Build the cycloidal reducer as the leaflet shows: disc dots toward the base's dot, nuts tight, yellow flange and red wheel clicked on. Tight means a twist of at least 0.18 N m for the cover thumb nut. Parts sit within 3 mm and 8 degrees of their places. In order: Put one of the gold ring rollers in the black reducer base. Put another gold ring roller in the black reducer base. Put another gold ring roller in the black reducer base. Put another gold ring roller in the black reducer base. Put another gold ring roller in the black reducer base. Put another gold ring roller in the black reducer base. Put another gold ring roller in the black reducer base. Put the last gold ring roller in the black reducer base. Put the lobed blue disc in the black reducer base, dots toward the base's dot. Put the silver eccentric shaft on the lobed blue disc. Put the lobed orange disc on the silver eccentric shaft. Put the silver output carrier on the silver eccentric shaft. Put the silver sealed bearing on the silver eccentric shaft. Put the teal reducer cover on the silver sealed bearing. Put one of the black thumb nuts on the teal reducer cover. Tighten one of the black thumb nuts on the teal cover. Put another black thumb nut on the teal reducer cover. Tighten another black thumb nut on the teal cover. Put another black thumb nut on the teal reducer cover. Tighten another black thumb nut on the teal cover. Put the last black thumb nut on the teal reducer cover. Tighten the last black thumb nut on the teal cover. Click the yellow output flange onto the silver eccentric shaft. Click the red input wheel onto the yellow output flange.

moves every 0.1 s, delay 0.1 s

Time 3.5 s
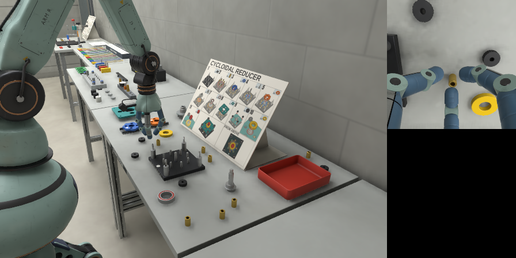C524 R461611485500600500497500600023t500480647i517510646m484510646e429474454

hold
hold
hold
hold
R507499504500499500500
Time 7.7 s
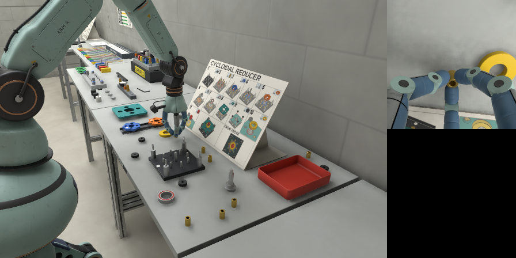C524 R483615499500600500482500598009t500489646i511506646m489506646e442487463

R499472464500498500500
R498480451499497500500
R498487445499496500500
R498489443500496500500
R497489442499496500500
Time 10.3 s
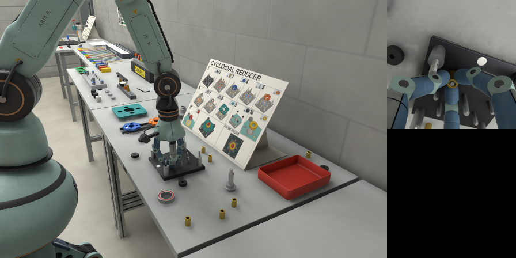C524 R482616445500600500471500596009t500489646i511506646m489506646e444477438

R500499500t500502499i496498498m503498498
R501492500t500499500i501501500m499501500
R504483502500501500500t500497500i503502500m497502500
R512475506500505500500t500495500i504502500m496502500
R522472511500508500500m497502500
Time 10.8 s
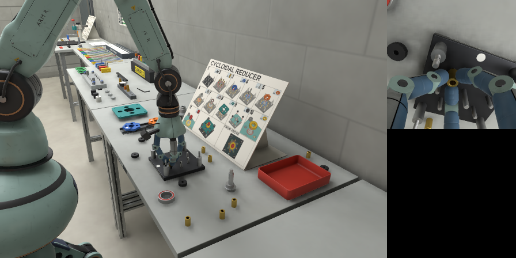C524 R483613445500600500471500596013t500487646i513508646m488507646e441475438

R534477518500512500500t500496500m497501500
R544485522500516500500i501501500m498501500
R547493524500518500500t500498500
R545501523500517500500t500499501m499501501
R534515518500512500500t500499501i501500501
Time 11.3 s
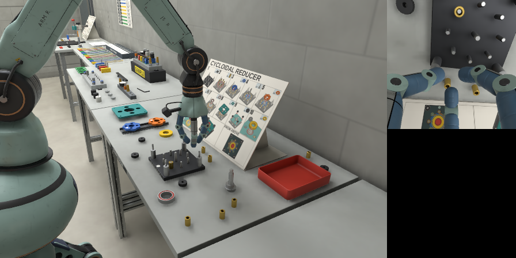C524 R502602455500600500496500600021t500482646i516509646m484509646e444477440

R522526511500508499500
R511526505
R503520502
R500511500
hold
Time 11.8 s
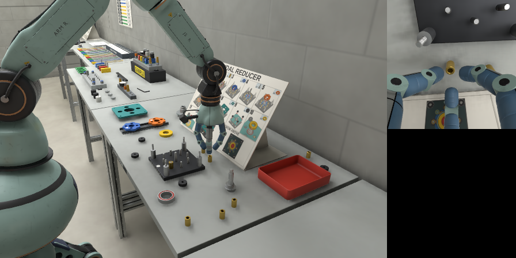C524 R513612461500600499509501600023t500481647i517509647m483510647e455488444

hold
hold
R501506500500501500500
R501512499
R501514499
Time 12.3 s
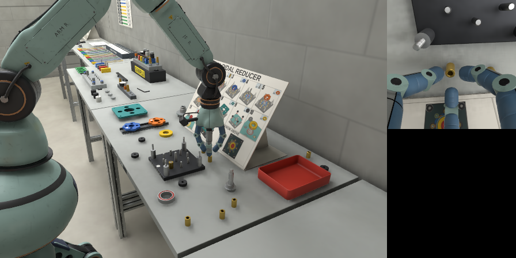C524 R513614461500600499509500600023t500481647i517509647m483510647e456489445

R500512500
R500507500
hold
hold
hold
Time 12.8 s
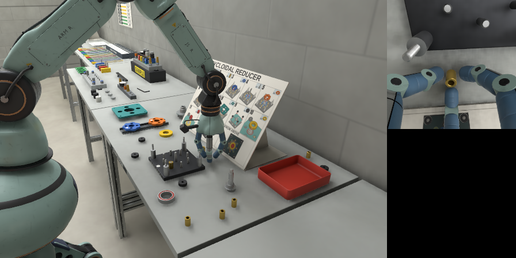C524 R513619460500600499510500600023t500481647i517509647m483510647e458492445

Rt500506500i495497500m505497500
hold
Rt500506500i494497500m505497500
Rt500506500i494497500m505497500
Rt500506500i494497500m505497500
Rt500503498i495497497m504497497
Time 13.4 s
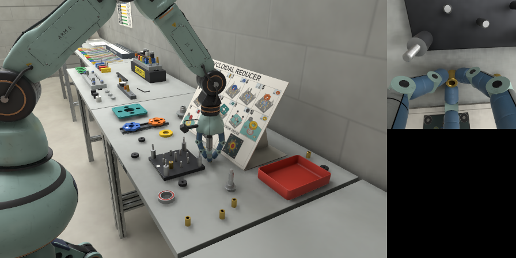C524 R513619460500600499510500600011t500488648i512507648m488507648e458492445

Rt500506495i490494493m510494493
Rt500510493i485492489m515491489
R500495500t500511494m515492491
R500487500i486493492m514493492
R497476499500501500500
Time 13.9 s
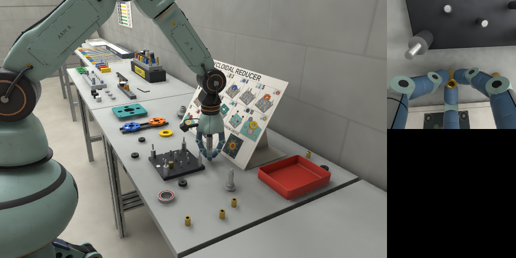C524 R513618460500600500510500600008t500488646i510506646m489506646e458491445

R491465498500503500500
R478465495500507500500
R461476490500511501500
R451488487500515501500
R446495486500517501500
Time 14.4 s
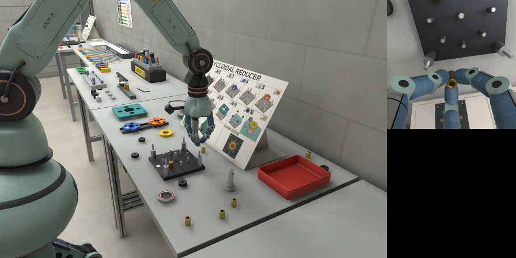C524 R503604458501600500520500598008t500488646i511506647m489506646e445479441

R447502487500516501500
R454507489500514501500
R466511491500510501500
R480514495500506500500
R492513498
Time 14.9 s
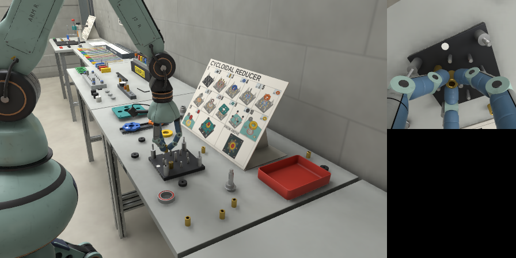C524 R477606450500600500546500589008t500488646i511506647m489506646e433470438

hold
R500501500500500501500
hold
hold
R500504499
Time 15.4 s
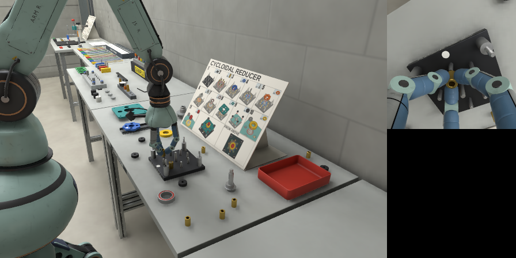C524 R476609450500600500548500588008t500488646i511506647m489506646e434471439

R500508499
R500511499
R500513499
R499513500
R499512500
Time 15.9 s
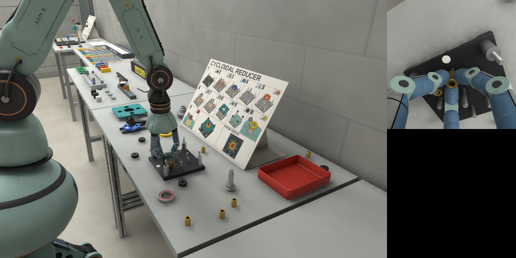C524 R476614450500600500547500588008t500489646i511506647m489506646e438473440

R500508500
hold
hold
Rt500507497i490493494m511494495
R500498500t500502499i496498498m504498498
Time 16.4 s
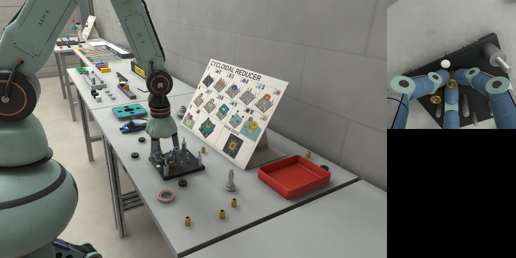C524 R476617450500600500547500588008t500489646i510506647m489507646e441475441

R500490500t500499500i501501500m499500500
R502481501t500497500i503502500m497502500
R509471507500503500500t500495500i504503500m496502500
R519467515500506500500t500494500i506503500m495503500
R532477525500510500500i504502500m497502500
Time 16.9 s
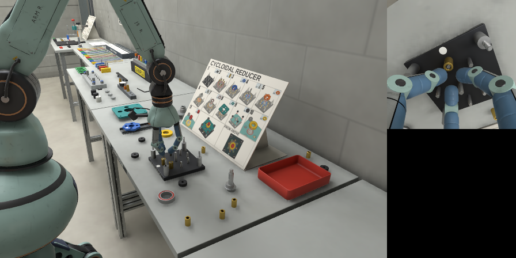C524 R478607452500600500550500587017t500484646i514508647m486508647e435472439

R543491533500514500500
R547501536500516500500
R546505536500515500500
R539514530501513500500
R530522523501510499500
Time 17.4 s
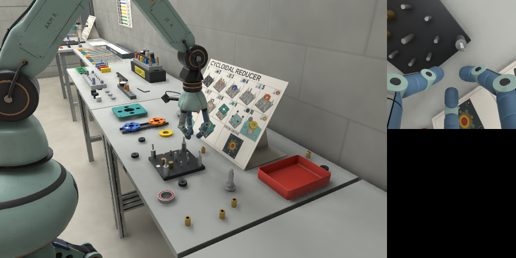C524 R501604470499600499570501571023t500481646i517510647m483510647e443479446

R518524514501506499500
R507520506
R501512501
R500504500500500499500
hold
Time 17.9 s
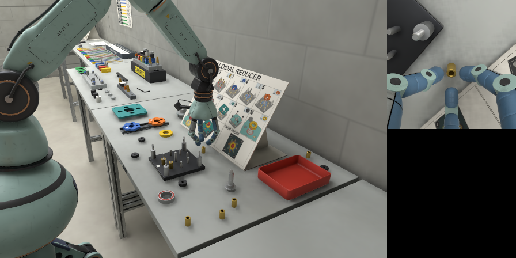C524 R508613476500600500576500565023t500481646i517510647m483510647e452489451

hold
R501506499
R502512499
R501514500
R500512500
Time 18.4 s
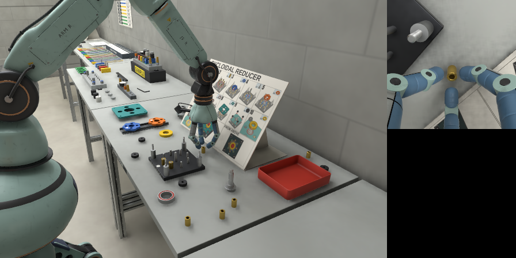C524 R508617475500600500576500565023t500481646i517510647m483510647e454490451

R500508500
hold
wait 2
Rt500505500i495497500m504497500
hold
Rt500505500m505497500
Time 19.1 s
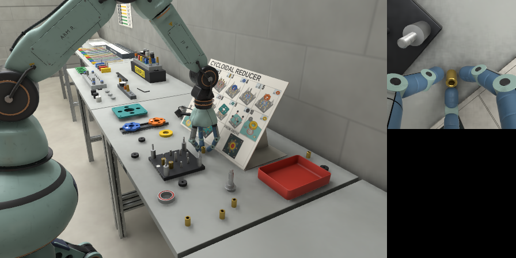C524 R508619475500600500576500565022t500482646i516509647m484509647e455492452

Rt500505500i495497500m505497500
Rt500505500i495497500m505497500
Rt500501500i498499499m502499499
Rt500504498i493496496m507496496
Rt500508495i488493492m512494492
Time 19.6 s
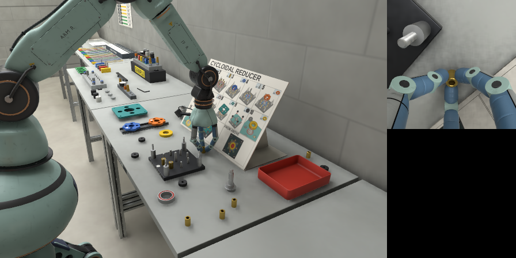C524 R508619475500600500576500565011t500487647i512507648m488507648e455492452

Rt500511494i486492491m514492491
hold
R500495500
R500486500
R495475497500502500500
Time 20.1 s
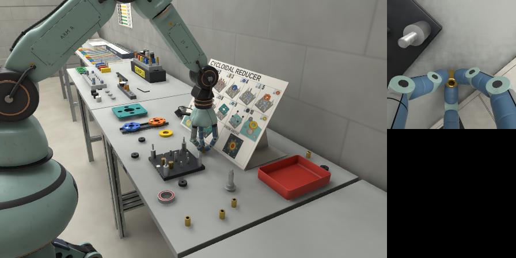C524 R508619475500600500576500565008t500488646i511506646m489506646e455492452

R487465493500504500500
R476464488500508500500
R462472481500513501500
R452481476500515501500
R449487474500516501500
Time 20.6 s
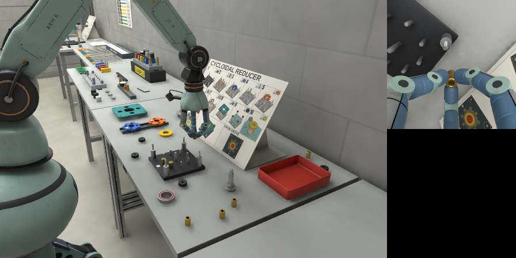C524 R498603470500600500583499555008t500488646i511506646m489506646e442478446

R453497476500515501500
R461512480500513501500
R475522488499508501500
R488523494499504501500
R496515498
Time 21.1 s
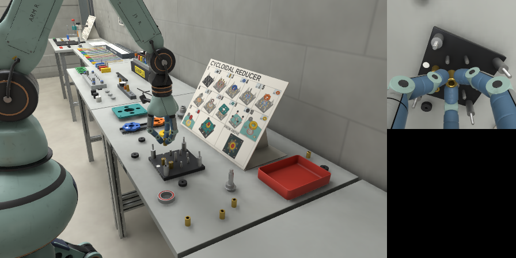C524 R476605458500600500594500534008t500488646i511506646m489506646e431470441

R499506499
R500501500
hold
hold
R500504500
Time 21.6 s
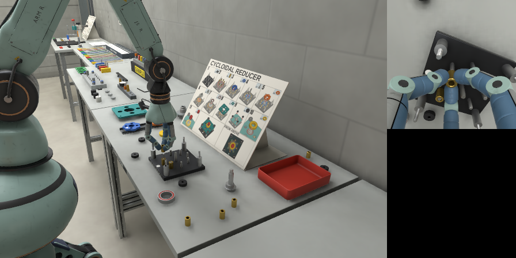C524 R475609458500600500595500533008t500488646i511506646m489506646e434472442

R500508501
R501511501
R501512500
R500513499
R499512500
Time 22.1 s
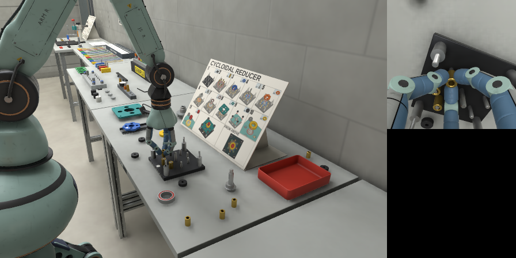C524 R475614458499600500595501533008t500488646i511506646m489506646e437474444

R499507500m512493493
R500502500
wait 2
Rt500505498i494496497m506496497
R500499500t500501500i499500500m501500500
R500492500t500498500i502501500m498501500
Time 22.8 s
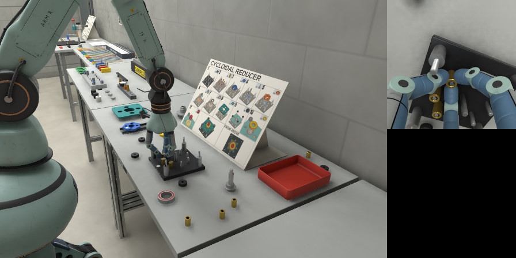C524 R475616458500600500595500533009t500488646i511506646m489506646e440476445

R500482499t500496500i503502500m497502500
R502470494t500494499i505503499m495503499
R505464486i505503500
R509473470500499500500t500497500m497502500
R513486454
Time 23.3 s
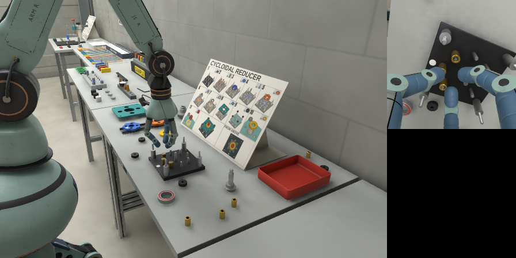C524 R477603453500600500594500533021t500481646i516509646m484509646e431470439

R515497447
R516503445499499500500
R516505445
R515505446
R515505445
